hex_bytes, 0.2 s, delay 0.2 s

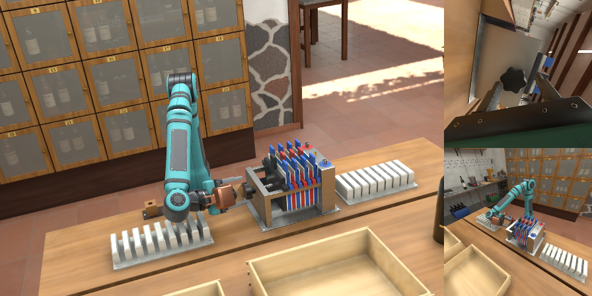R -32 821 1252, 92 9 38, -11 -87 48, 70. Base. Camera 1829, -5 46 88, 99 12 0

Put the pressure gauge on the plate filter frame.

8338DB71897D7EDA375E0800800800
